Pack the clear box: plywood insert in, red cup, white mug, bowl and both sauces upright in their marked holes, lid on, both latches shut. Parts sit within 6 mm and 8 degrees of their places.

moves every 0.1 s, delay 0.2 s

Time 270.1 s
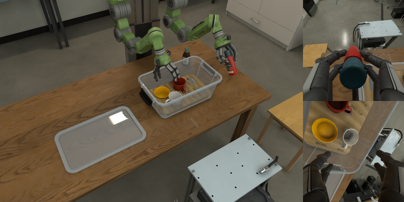C547 R522739520527592470579461453112t519436647i518564647m482564647r482436647e473730590 L615727543538566435410508456027t519521646i518477646m482477646r482522646e560736633

B502473508
B503464510
B504456513
B504449515
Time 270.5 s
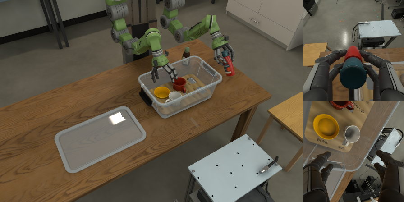C547 R517739517527592470580461454112t519436647i518564647m482564647r482436647e468730587 L610727542538566435411508455027t519521646i518477646m482477646r482522646e554736631

B505442517
B506438518
B506436518
B506434519
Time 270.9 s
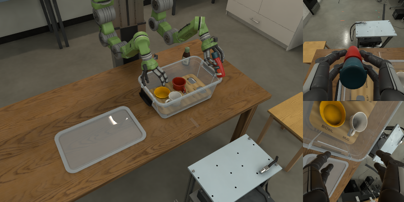C547 R502739509529592472582461458112t519436647i518564647m482564647r482436647e451730577 L593727538542566437413508451027t519521646i518477646m482477646r482522646e535736625

B506433520
B506433519
B505436518
B505440517
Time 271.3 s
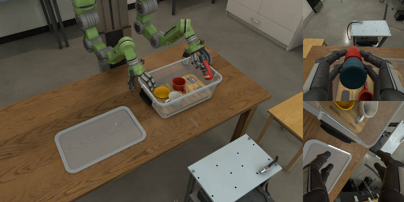C547 R484739498530592474584461463112t519436647i518564647m482564647r482436647e430730563 L574727532545566440416508446027t519521646i518477646m482477646r482522646e511736616

B505446516
B504452514
B503459512
B503467510
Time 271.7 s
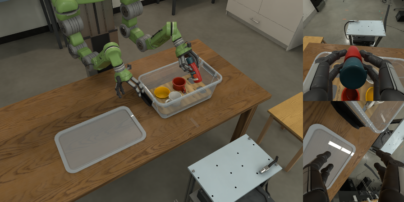C547 R469739487532591475586461467112t519436647i518564647m482564647r482436647e411730550 L556727526548566442419508442027t519521646i518477646m482477646r482522646e490736607

B502476507
B501486504
hold
hold
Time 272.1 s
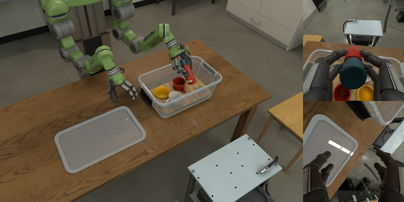C547 R461739481533591476587461469112t519436647i518564647m482564647r482436647e401730541 L548727522550566444421508439027t519521646i518477646m482477646r482522646e478736601

hold
hold
hold
hold
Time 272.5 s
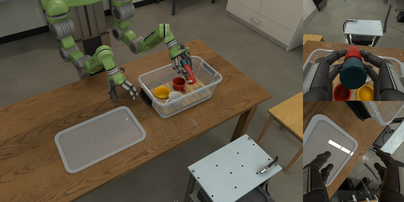C547 R462739482532592476587461469112t519436647i518564647m482564647r482436647e400730541 L549727523550566444421508439027t519521646i518477646m482477646r482522646e477736600

hold
hold
hold
R495499498499499500500t500504500i500497500m500498500r500503500 L501500506500500500500
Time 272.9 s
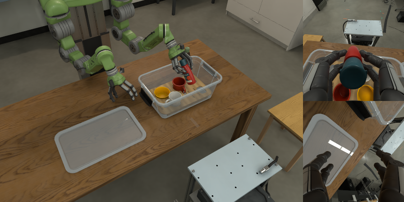C547 R462739482532592476587461469112t519436647i518564647m482564647r482436647e400730541 L548727523550566444421508439027t519521646i518477646m482477646r482522646e477736600

R488499494498498501500t500509500i500492500m500492500r500508500 L504502511501501501500
R478500489497497502500t500511500i500489500m500490500r500511500 L508505520503501503500
R470500484495495502500t500509500i500489500m500490500r500511500 L513509529505502505500
R460500477493493503500t500506500i500489500m500490500r500511500 L518513540507502506500
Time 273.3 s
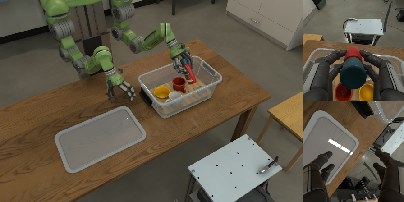C547 R458739480532591475588462472101t519442647i518559647m482559647r482441647e399730541 L550728526548567444420508440027t519521646i518477646m482477646r482522646e477736601

R452500473492491505500t500504500i500489500m500490500r500511500 L521516547509503507500
R448500470492491505500t500504500i500489500m500490500r500511500e490502495 L522520551510503509500e519496509
R447500469492491505500t500506500i500489500m500490500r500511500e480505492 L521521551511503509500e521495508
R446501469491490506500t500508500i500489500m500489500r500512500e481507489 L521526549513504510500e520491507
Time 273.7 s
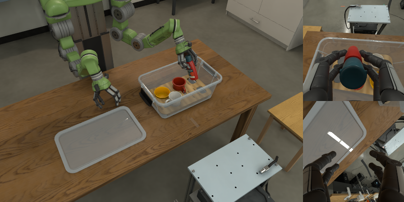C547 R440739469530590469592465486080t519450647i518546647m482547647r482454647e392733539 L559735544539578451417506444027t519521646i518477646m482477646r482522646e481734606

R445500469491491506500t500508500i500494500m500489500r500505500e482508487 L519529546515504512500e521486505
R447500469492491506500t500508500i500495500m500495500r500505500e483508485 L515531540517504514500e523483500
R450501471492492506500t500510500i500496500m500495500r500503500 L511531532518505514500
R456500475493493506500t500502500i500494499m500495499r500506499 L505532519513504510500
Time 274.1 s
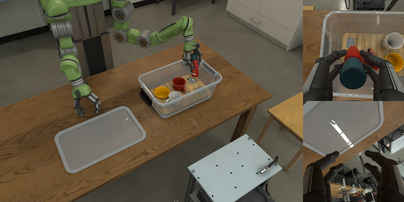C547 R417740456528588462596472504061t519459647i518536647m482535647r482465647e383736535 L568748564522591466413503450027t519521646i518477646m482477646r482522646e490730609

R465500480494495505500t500506499i500487498m500487498r500512498 L499530507507502504500
R475500487496496503500t500503500i500499500m500499500r500501500 L497522502503500501500
R484499493497498502500t500506499i500496499m500496499r500504499 L497514501i501524491m501524491r501479492
R492499498t500501501i500505501m500505501r500495501 L498507500
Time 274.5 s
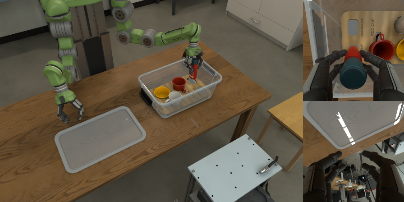C547 R399740446525587457597480516045t519466646i518527646m482527646r482473646e376738529 L570762572509598481411500455027t519521646i518477646m482477646r482522646e496728608

R498499500m500504500
hold
Ri500502500m500502500
Rt500500499
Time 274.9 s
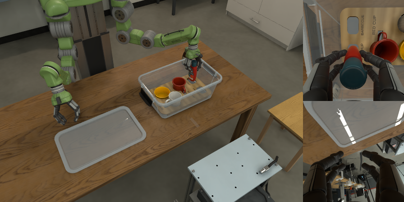C547 R396740445524586456597482517046t519468647i518530647m482530647r482470647e374738528 L569765572509598482411500455027t519521646i518477646m482477646r482522646e495730608

hold
L499500501
L499503500
L499509500
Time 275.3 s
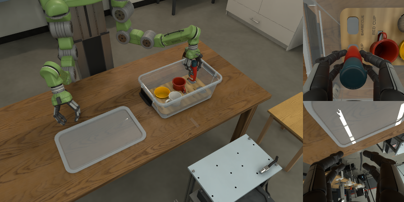C547 R397740445524586456597482517047t519468646i518531647m482531647r482469647e375738528 L569765571509598482411500455027t519521646i518477646m482477646r482522646e495730608

L499517500500501500500
L499520500
L499518500
L499514501
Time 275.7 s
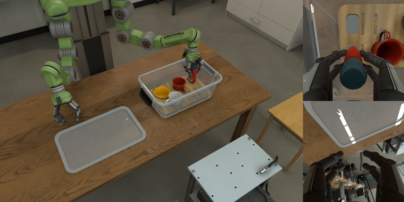C547 R397740445524586456597482517047t519468646i518531647m482531647r482469647e375738528 L569771571509598482410500455027t519521646i518477646m482477646r482522646e495733608

L499509501
L499504501
hold
hold
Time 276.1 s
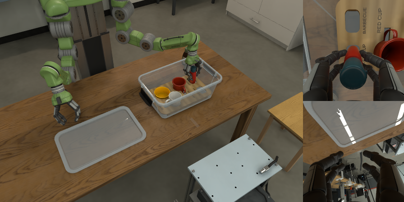C547 R397740445524586456597482517047t519468646i518531647m482531647r482469647e375738528 L569777571509598482410500455027t519521646i518477646m482477646r482522646e494736609

Lt500489497i501518494m501518494r501484495
Lt500496499i500506499m500506499r500494499
Lt500501500i500499500m500499500r500501500
Li500499500
Lt500502500i500499500m500498500r500502500
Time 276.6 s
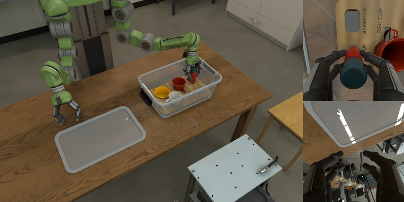C547 R397740445524586456597482517047t519468646i518531647m482531647r482469647e375738528 L569777571509598482410500455028t519521646i518477646m482477646r482522646e494736609

L499499501t500502500i500498500m500498500r500502500
L499495501t500506500i500495500m500495500r500506500
L499489500t500512500i500488500m500489500r500511500
L499478500t500516500i500484500m500485500r500515500
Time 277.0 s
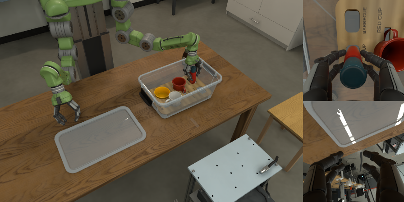C547 R397740445524586456597482517047t519468646i518531647m482531647r482469647e375738528 L569777571509598482410500455033t519524647i518474647m482474647r482525647e494736609

L499467501t500518500i500482500m500482500r500518500
L498458501500499500500m500488500
L498452504499496499500
L499456515498491496500
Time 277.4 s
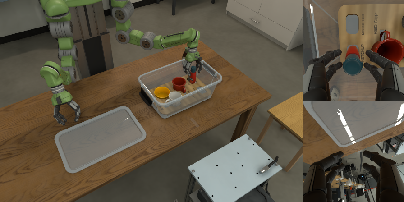C547 R397740445524586456597482517047t519468646i518531647m482531647r482469647e375738528 L569768571509598482410500455064t519540647i518460647m482460647r482539647e495732608

Re500499499 L500465529497486493500e491498512
L503475543496485492500
L505483552496487492500
L504490555497488494500
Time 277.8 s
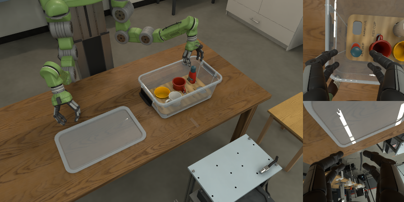C547 R397740444524587456597482517047t519468646i518531647m482531647r482469647e375738528 L569750577518596480417504444077t519547647i518453647m482454647r482547647e493725611

L500494556497488496500
L495498555497488498500
L490502555497488500500
L486506554497489502500
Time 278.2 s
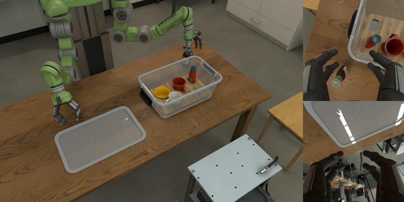C547 R397740445524586456597482517047t519468646i518531647m482531647r482469647e375738528 L572745601531593479430507429078t519547647i518453647m482454647r482547647e487728620

L484509551497490503500
L487516536498492503500
L492522520499495502500
L496520508
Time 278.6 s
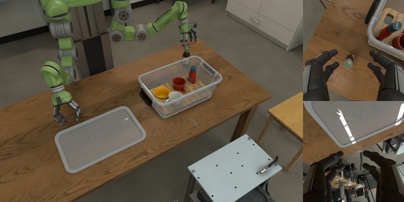C547 R396740445524586456597482517047t519468646i518531647m482531647r482469647e375738528 L567747624533592479442502418078t519547647i518453647m482454647r482547647e482730627

L498514503
L499507500
hold
hold
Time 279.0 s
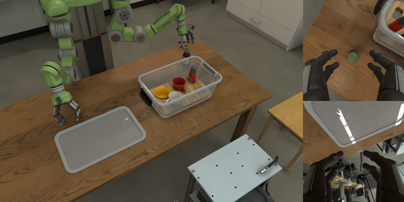C547 R397740445524587456597482517047t519468646i518531647m482531647r482469647e375738528 L565755629532593480446500416078t519547647i518453647m482454647r482547647e479734628

L499504501t500497500i500502500m500502500r500497500
L499510501499500501500t500495500i500504500m500505500r500495500
L500518501
L500524501500501500500t500495500i500504500m500505500r500495500
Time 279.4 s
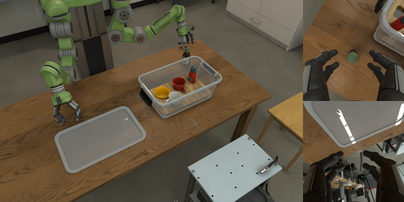C547 R397740445524586456597482517047t519468646i518531647m482531647r482469647e375738528 L565757629532593480446500416076t519545647i518453647m482454647r482546647e479735628

L500527500t500495500i500505500m500505500r500495500
L499526500t500495500m500505500r500495500
L499525500t500495500i500505500m500505500r500495500
L499524501t500495500i500505500m500505500r500495500
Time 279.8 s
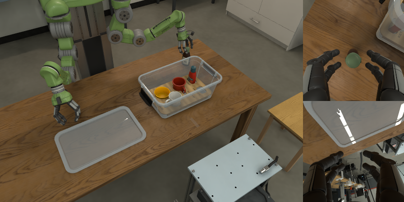C547 R397740445524586456597482517047t519468646i518531647m482531647r482469647e375738528 L566768629531593479445499416064t519539647i518458647m482460647r482540647e477739628

L499519501t500495500i500505500m500505500r500495500
L499512501t500495500i500505500m500505500r500495500
L499506501t500495500i500505500m500505500r500495500
Lt500495500i500505500m500505500r500495500
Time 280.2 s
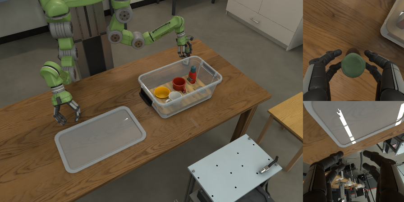C547 R397740445524586456597482517047t519468646i518531647m482531647r482469647e375738528 L565778629531593479445499416052t519532647i518464647m482466647r482534647e475745627

Lt500495500i500506500m500506500r500495500
Lt500495500i500506500m500506500r500495500
Lt500495500i500506500m500506500r500495500
Lt500495500i500506500m500506500r500495500
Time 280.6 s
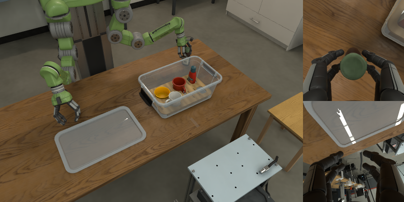C547 R397740445524586456597482517047t519468646i518531647m482531647r482469647e375738528 L565778629531593479445500416041t519527647i518470647m482472647r482529647e475745627

Lt500495500i500506500m500500499r500495500
Lt499500500i500506500r500495500
Lt500495498i500507498m500508498r500494498
L500499500t500489496i500516494m500519495r500486495
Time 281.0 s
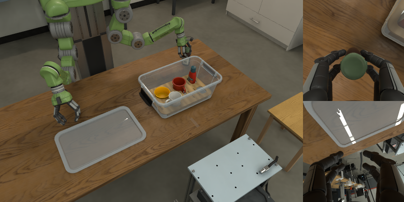C547 R397740445524586456597482517047t519468646i518531647m482531647r482469647e375738528 L565778629531593479445500416033t519523647i518474647m482474647r482525647e475745627

L500494500t500484494i500522491m500524492r500480492
L499487501i500521492m500522493
L499484501t500484494i500521492m500522492r500478492
L499485501
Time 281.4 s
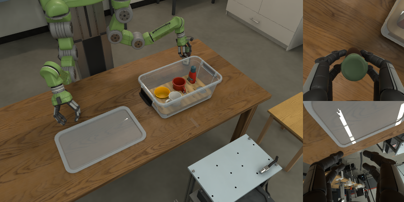C547 R397740445524586456597482517047t519468646i518531647m482531647r482469647e375738528 L565777629531593479445500416030t519522646i518477646m482477646r482523646e475744627

L499489500t500483494i500522491m500524491r500477491
hold
hold
L500499501
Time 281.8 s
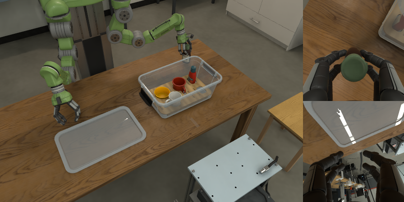C547 R397740445524586456597482517047t519468646i518531647m482531647r482469647e375738528 L565772629531593479445500416029t519522646i518477646m482477646r482523646e476742627

hold
L499497501
L500494500500501500500
L507487499501509501500
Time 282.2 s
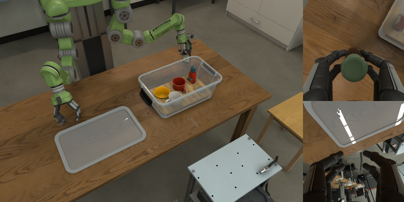C547 R397740445524586456597482517047t519468646i518531647m482531647r482469647e375738528 L565772629531593479445499416029t519522646i518477646m482477646r482523646e476742627

L515479496501517501500
L523468489501515501500
L529460483501508500500
L530456478500504500500
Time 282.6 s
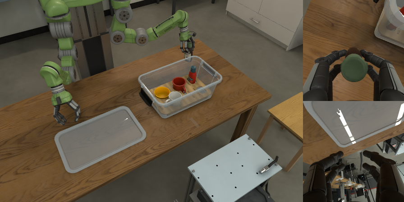C547 R397740445524586456597482517047t519468646i518531647m482531647r482469647e375738528 L570765627526593476433500426029t519522646i518477646m482477646r482523646e482738628

L528456474500504499500
L527458470500504499500
L525460467500504499500e531473489
L522464462500504499500
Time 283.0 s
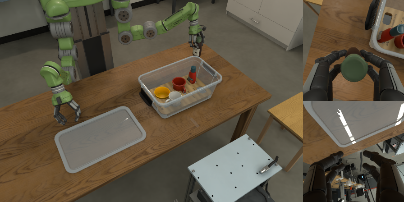C547 R397740445524586456597482517047t519468646i518531647m482531647r482469647e375738528 L583747616524594475427500432029t519522646i518477646m482477646r482523646e497724627

L519469458500504499500
L514474453500504499500
L509478450499504498500
L503484447499504498500
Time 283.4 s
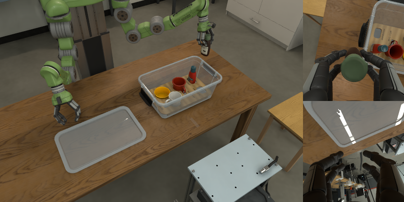C547 R397740445524586456597482517047t519468646i518531647m482531647r482469647e375738528 L592733599522594474423500436029t519522646i518477646m482477646r482523646e509711621

L497491446499504499500
L491498446499504499500e500502475
Re500500498 L486503447499505499500e497509475
L483509450499505499500t499484494i501522492m501523492
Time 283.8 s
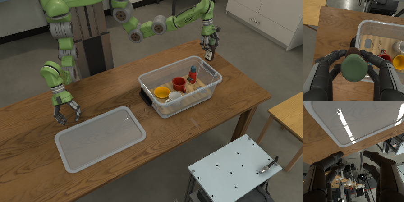C547 R397740445524586456597482517047t519468646i518531647m482531647r482469647e375738528 L593728575521594472419500441029t519522646i518477646m482477646r482523646e513705610

L482517456500504500500
L484527465500504500500
L488535474499504500500
L493544484500504501500
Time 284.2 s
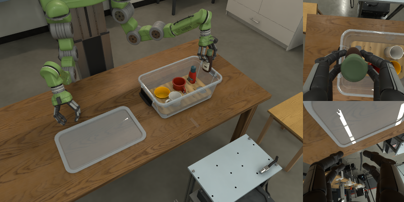C547 R397740445524587456597482517047t519468646i518531647m482531647r482469647e375738528 L586734555519594471415501447029t519522646i518477646m482477646r482523646e510710601

L497548492500504501500
L499547497500502501500
L499539500
L498525501
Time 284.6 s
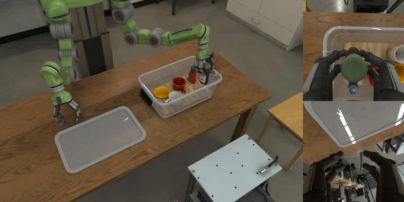C547 R397740445524587456597482517047t519468646i518531647m482531647r482469647e375738528 L583754548516594470412499452029t519522646i518477646m482477646r482523646e507720598

L498514501
L499505501
L499501501
hold
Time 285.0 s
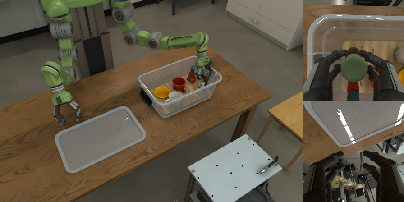C547 R397740445524586456597482517047t519468646i518531647m482531647r482469647e375738528 L583765548516594470412499452029t519522646i518477646m482477646r482523646e506727599

hold
L498501500500501500500e498496500
L498505500500502500500
L498513501
L498519501
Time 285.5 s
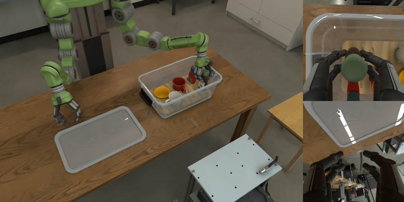C547 R397740445524587456597482517047t519468646i518531647m482531647r482469647e375738528 L583766548516594470412499452029t519522646i518477646m482477646r482523646e506727599

L499519500
L499518500i501522492m501523492r501476490
L499512501
L498507501
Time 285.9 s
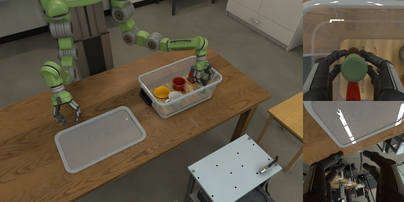C547 R397740445524586456597482517047t519468646i518531647m482531647r482469647e375738529 L583773548515594470412499453029t519522646i518477646m482477646r482523646e505729599

L499502501
hold
hold
hold
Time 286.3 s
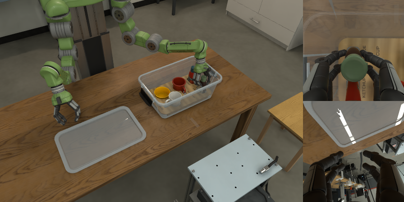C547 R397740445524586456597482517047t519468646i518531647m482531647r482469647e375738529 L583777548515594469412499453029t519522646i518477646m482477646r482523646e504731600

R497504500501499501500 L499500501500501500500t500492497i500511497m500512497r500488496
R494509499502498501500 Lt500501500i500501500m500501500r500499500
R489517497504497502500 Li500499500m500499500r500501500
R483526495506496504500 Lt500501500i500499500m500498500r500501500
